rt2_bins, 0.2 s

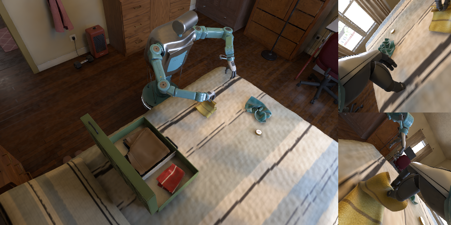R 643 -38 108, 12 39 -91, -2 92 39, 4, tips 13 27 124, 18 45 124, 3 47 126. L 566 273 146, -4 0 -100, -99 14 4, 54, tips 15 -12 125, 21 -81 125, 4 -81 126. Base. Camera 1229 -1147 1409, -42 45 -79, 66 75 7

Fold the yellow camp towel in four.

0 128 115 121 137 130 130 255 128 128 128 128 128 128 128 128 128 128 128 128 128 128 128 111 128 128 128 128 128 128 128 128 128 128 128 128
